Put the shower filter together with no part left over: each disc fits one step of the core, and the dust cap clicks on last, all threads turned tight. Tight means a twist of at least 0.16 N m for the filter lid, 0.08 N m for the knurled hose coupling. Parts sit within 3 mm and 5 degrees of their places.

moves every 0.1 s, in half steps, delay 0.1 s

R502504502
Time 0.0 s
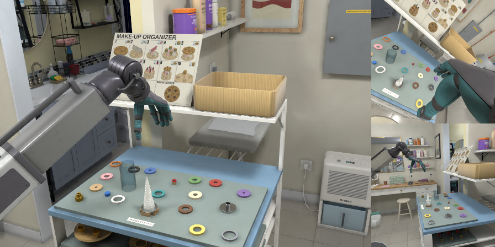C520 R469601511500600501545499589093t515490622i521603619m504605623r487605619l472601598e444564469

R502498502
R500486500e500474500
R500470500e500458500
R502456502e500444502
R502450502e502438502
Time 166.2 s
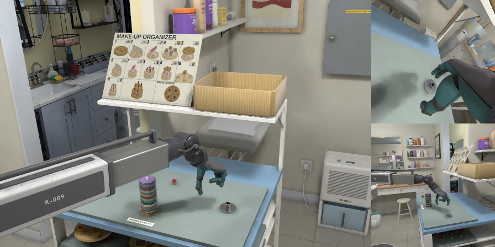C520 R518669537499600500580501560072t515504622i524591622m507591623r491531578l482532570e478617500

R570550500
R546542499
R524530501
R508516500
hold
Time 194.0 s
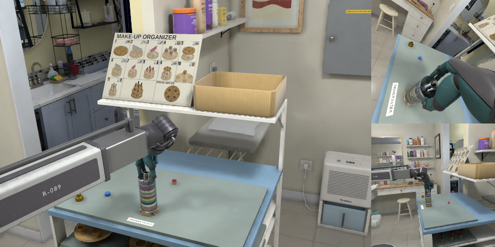C520 R461655538500600500443500582053t515512622i524580623m506580623r491531578l482532570e463606498

Rt502531492i499486499m500484496r500499496l502499496
R502504500500524500500t502527493m500485496r500499496l502499496
R502504500500568500500t502527493i499484498m500483496r500499496l502500496
R500504500500600500500t502525494i499486498m499484496r500499496l501499496
R500504500500610500500t502523495i499487499m499486497r500499496l501499496
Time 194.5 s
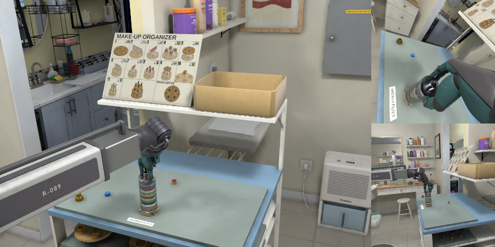C520 R461655538500600499472501596049t515514622i524579623m507579623r491530573l484531563e458606495

R502504500500610498500t502519496i499491499m500490498r500499496l500499496
R502504502500610498500t502514498i499494500m500492499r500499496
R502504502500612498500t502510499i499495500m500494499r500499496
R500504500500612496500t502508499i499496500r500500496l500501499
R500504500500610496500t502508499m500495499
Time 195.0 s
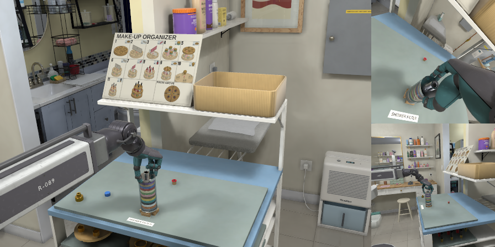C520 R461655537498600500567501574050t515513622i524579623m506579623r492528568l483530558e435606492

R502504502500612498500t502510499m500493499
R502504502500612498500t502513497i500493499m500491498r500500497
R502504502498612498500t502515497l501500500
R500502502498612498500
R500502502498610498500t502513498r500501497
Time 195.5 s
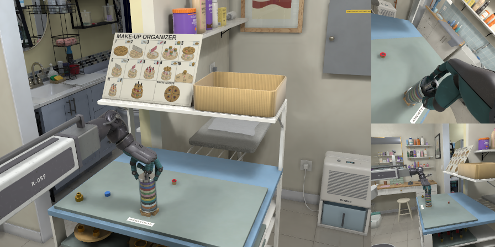C520 R461655537499600501598501482050t515514622i524579623m507579623r492528565l483531557e424606512

R500502502498610500500t502512498i499494500m499492498
R500502502498612500500t502511498
R502502502498586500500m499493499
R502502502498542500500m500493499
R502502500498512502500i500494500
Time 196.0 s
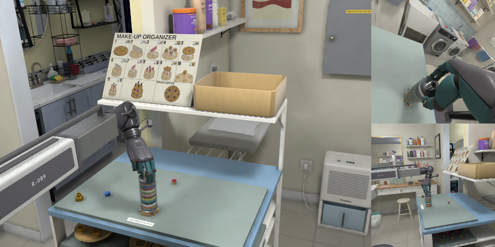C520 R461655537501600501548500413050t516514622i523579623m506579623r492529564l483531556e434606535

hold
R502502502
R502502502t501509499i500495500m500494499
Rt500504500i500498500m500498500r500500499l500500501
R502502500500502500500t500499500i500501500m500501500r500499500l501500500
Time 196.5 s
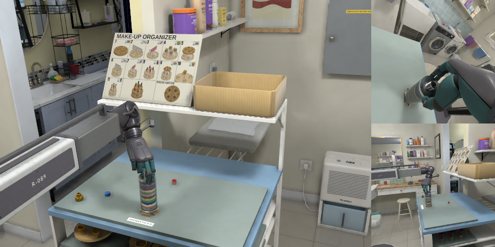C520 R460655537500600500547500412050t516513622i524579623m506579623r492529564l483531556e435606537

Rr499500500l501500500
Ri500501500m500501500r500500499l501500500
Rt500499500i500501500m500501500l500500501
R502502500500494500500t500497500i500503500m500503500l500500501
R502504502500458500500t500494500i500506500m500507500r500500503l500500502
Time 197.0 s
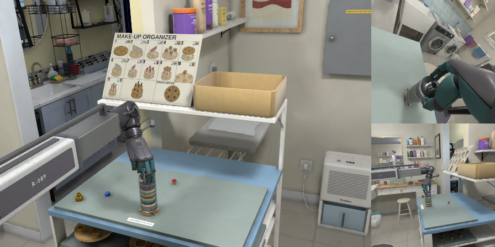C520 R460655537500600500546500411054t515512622i524581623m506581623r492529565l483531556e435606537

R502504502500416500500i500506500r499501506l500500505
R502504498500394500500t500498500l499501510
R504502498500390500500l499500506
R502502500500390500500r500501503
R502504500502388500500r500501503l501500505
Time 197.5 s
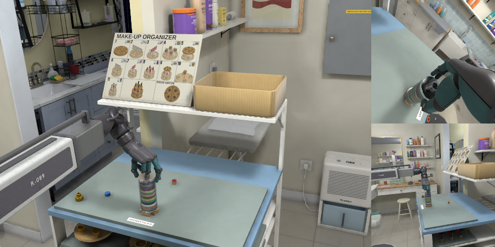C520 R461655537499600500596501472066t515507622i524588623m506588623r492530571l482531564e425606521

R502504500502388500500r500501503
R502504500502388500500r500501503
R502504502502390500500r500501503l500501502
R502502502502390500500
R502502500502390502500l500501501
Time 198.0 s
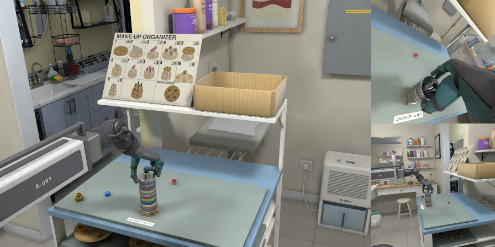C520 R461655538500600499574501568066t515507622i524588623m506588623r492531577l482531569e429607496

R502502500502388502500l500501502
R502502502502388502500
R502502502502390502500
R500502502502388502500
R500502502502394504500
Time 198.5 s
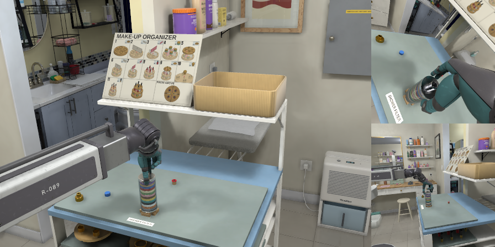C520 R461655538501600499481501598066t515507622i524588623m506588623r492532578l482532570e451606491

R502502502500430504500
R502502502500472502500
R502502500
hold
Rt500502500i500501500m500499500
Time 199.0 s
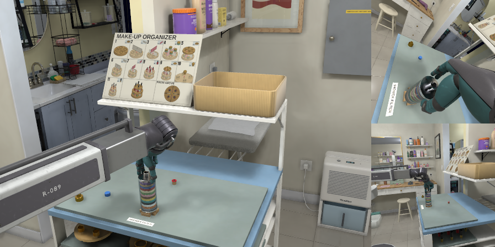C520 R461655538501600500443500582066t515507622i524588623m506588623r492532578l482532570e463606498

Rt500505500i500498500m500495500
Ri500494500
Ri500491500m500495500
Rt499502500i500497500m500495500
Rt499497500i500497500
Rt500508499i499497500m500495499r500499499l500500499
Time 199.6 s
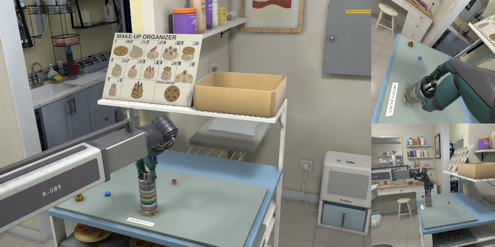C520 R461655538500600500443500582055t515511622i524581623m506582623r492532578l482532570e463606498

Rt501523496i499488499m500489497r500499496l501500497
R500504500500504500500t503534491i498482498m500484495l502499496
R500504500500540500500t502531492r500499496l502500496
R502504502500584500500t502530492i499483498m499484496r500499496l502499496
R502504500500606500500t503526494i499485499m499486497r500499496l501499496
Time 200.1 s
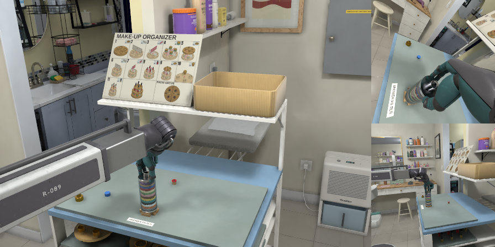C520 R461655538500600500453500588049t515514622i523579623m507578622r492531575l483531566e460606496

R502504500500610500500t503523495i499487499m499488498r500499496l501499496
R502504500500610498500t503519496i499490499m500491498r500499496l501499496
R502506500500610498500t503515497i499491499m500492498r500499496
R502504500500612498500t502513498i499493500m500493499r500499496l500500498
R502504502500612498500t502510498i499493500m500494499r500499496
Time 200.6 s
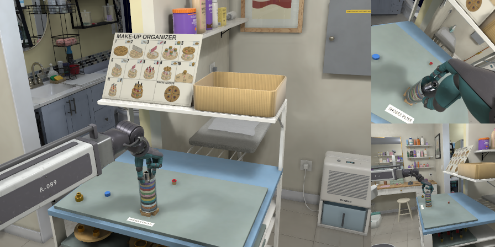C520 R461655537499600499548501588050t514514622i524580623m506578623r492529569l484530560e438607491

R502504502500612496500t501509499i500494500r500500496l500501499
R502504502500612496500t502511498i500492499l500501499
R502504502498612498500t502514497i499491499m499492498r500500497
R500504502498612498500r499500497
R500502502498612498500t503513498i499492500
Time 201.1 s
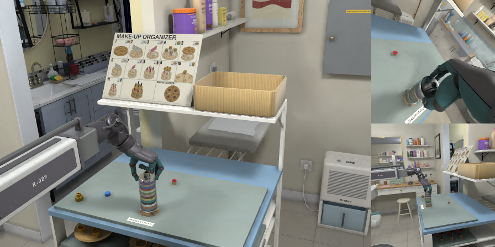C520 R461655537499600501600501505050t514513622i524580623m506578623r492529565l483531557e424607509

R500502500498612500500t503512498m500493499l501500500
R500502502498612500500t502511498i500492500
R500502502498606500500t502513498
R502502502498570500500t502515497i499490499m500491498
Rt502516497
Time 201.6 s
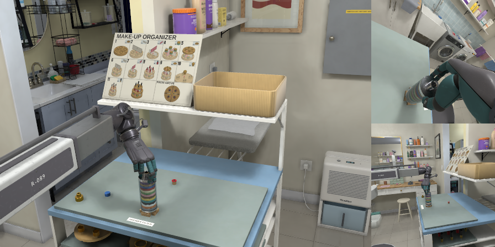C520 R460655537500600501557501418050t515513622i524580623m506578623r492529564l483531556e432607534

hold
Rt502515497i499491499
Rt501511498i500493500m500494499r500500499l500500501
R502502500500502500500t500504500i500497500m500498500l500500501
Rt500499500i500500501m500501500r499500500l501500500
Ri500501500r499500500l501500500
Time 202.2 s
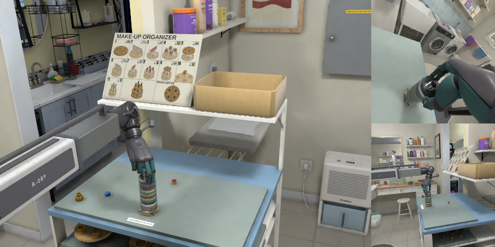C520 R460655537500600500546500411051t515513622i524580623m507578623r492529564l482531557e435607536

Rt501500500m500501500r500500499
Rt501499500i500501500m500501500r500500499
R502504502500496500500t501497500i500502500m500503500
R502504502500460500500t500494500i500506500m500507500r500500503l500500502
R504504500500416500500t500496500m500507500r500501506l500500505
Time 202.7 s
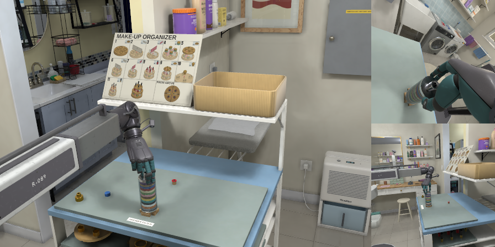C520 R460655537500600500547500412056t515511622i524583623m506581623r492528564l483530556e435607536

R502502498500394500500l500501510
R502502500500388500500r500502509l500501506
R502502500500388500500
R502502500500390500500r499502504l500500505
R502504500502390500500r499501503l500501506
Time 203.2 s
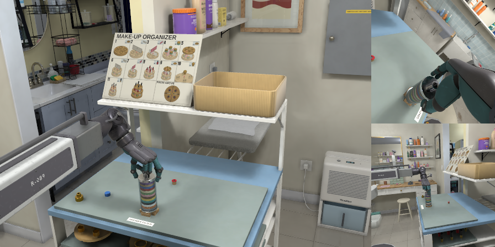C520 R461655537499600500598501483066t515507622i524588623m506588623r492530575l482531564e424607515

R502504502502388500500
R502504502502388500500r500500501
R502502502502388500500
R502502500502390502500
R502502500502390502500
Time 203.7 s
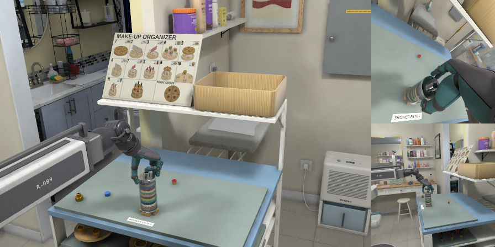C520 R461655538500600499566501575066t515507622i524588623m506588623r491531578l482532570e432607493

R502502502502390502500
R500502502502388502500
R500502502502388504500
R502502500502394504500
R502502500502430502500
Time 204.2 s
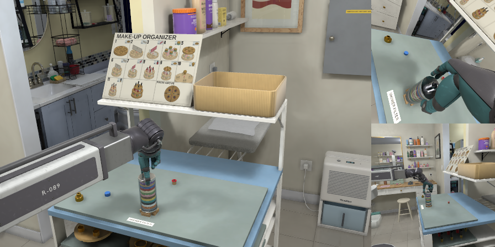C520 R460655538501600499471501596066t515507622i524588623m506588623r491531578l482532570e455607493

R502502502500472502500
R500502500
hold
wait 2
Rt500504500m500497500
Rt500506500i500496500m500495500
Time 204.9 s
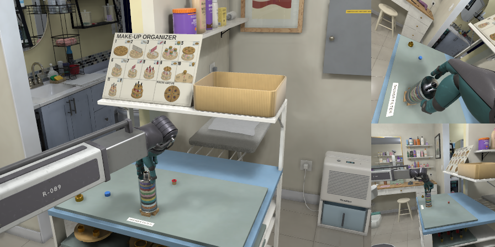C520 R460655538500600500443500582066t515507622i524588623m506588623r491531578l482532570e463607498

Ri500493500m500495500
Ri500492500m500495500
Rt500497500i500497500m500495500
Ri500497500
Rt500510499i499497500m500495499r500500498
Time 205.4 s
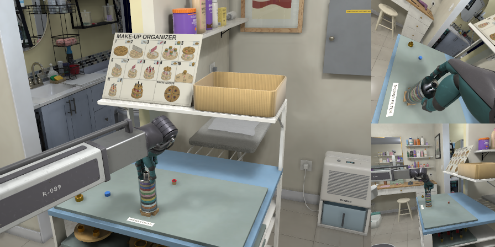C520 R460655538500600500443500582056t515509623i524581623m506580623r491531578l482532570e463607498

Rt501526495i499489499m500489497r500499496l501500497
Rt502535491i498484498m499484495l501499496
Rt502531492i499484498r500499496l502499496
R502504502500520500500t502529493i498483498m500484496r500499496l502500496
R502504502500562500500t501525494i499485499m500486497r500499496l501500496
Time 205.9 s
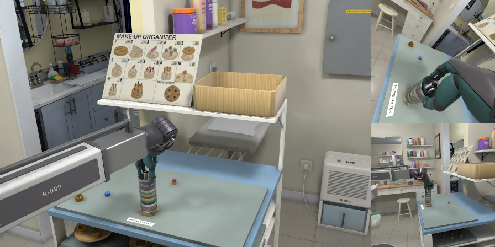C520 R460655538500600500445500583049t515514622i524579623m506578622r491530575l483531565e463607498

R502504500500596500500t501520496i499489499m500489498r500499496l501499496
R502504500500608500500t500511498i499494499m500494499r500499496l500499496
R502506502500612498500t500504500i499498500m500498500r500499496l500500496
R502506502500612498500t500501500i499499500m500499500r500499496l500501499
R502504500500610498500t501504499i499497500m500498500r500501498l500501503
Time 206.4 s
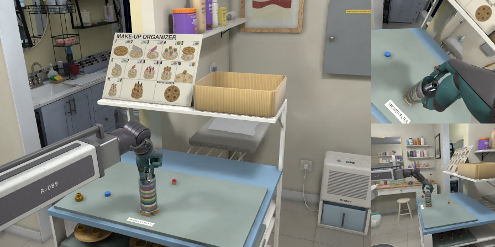C520 R461655538499600499530501595051t515512623i524580623m506578623r492529569l483531559e444607490

R502504500500610498500t501507499i499495500m500495499r500501500
R504504500500612496500t501511498i499493499m500493498r500501498l500500502
R504504500500612496500t501513498i499492499m500491498r500500496l501500499
R502504502498612498500t501514498i499492500l501500498
R502502502498612498500t501512498i499493500m500493499r500500496l501500498
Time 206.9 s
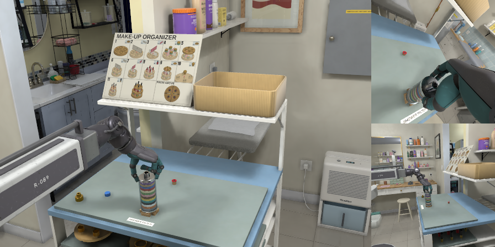C520 R461655537499600501597501525050t515513622i524579623m506578623r492529568l483531559e426607501

R502502500498612498500r500500496
R500502500498610498500
R500502500498612500500
R500502502498612500500t502511498
R502502502496590500500
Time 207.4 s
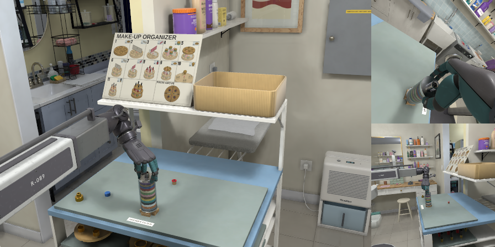C520 R461655537500600502571501430050t515513622i524579623m506578623r492529565l483531557e428607527

R502502502496546502500
R502502500498514502500l501500500
hold
hold
Rt501508499i499495500m500494499
R500502500500502500500t500503500i500498500m500498500r500500499l500500501
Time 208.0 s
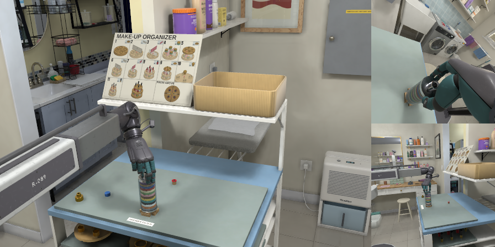C520 R461655537500600500547500412050t515513622i524579623m506578623r492529565l484531557e435607536

Rt500499500i500501500m500501500r500500501l500500501
Rr500500501l500500501
R502502502t500499500i500501500m500501500r500500499l501500500
R502502502500492500500r500500499
R502502500500454502500t500497500i500502500m500502500
R504504500500414502500t500494500i500506500m500508500r500500503l500500502
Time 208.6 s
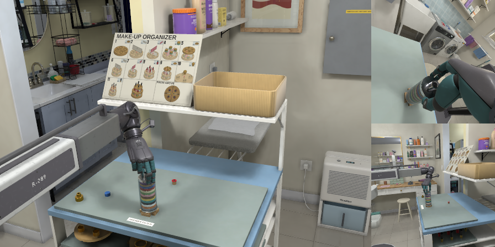C520 R461655537500600500548500412054t515511622i524581623m506580623r492529565l483531557e435607536

R502504500500394500500t500496500m500510499r499500503l499500509
R502502500500390498500i499504500m500506500r499501509l499500506
R502502500502390500500m500501500l500500506
R502504500502390500500r500502506l500501506
R502504502502388500500r500502504l500502507
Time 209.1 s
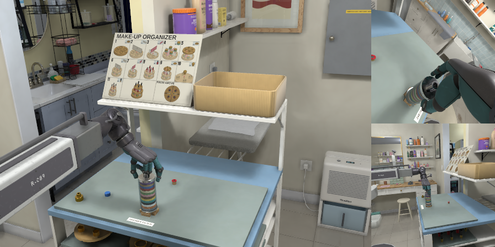C520 R461655538499600500599501484066t515507622i524588623m506589623r492530573l482531563e424607515

R502504502502388500500r500501503
R502502500502390500500
R500502500502390500500
R500502500502388502500
R502504502502388502500l500500501
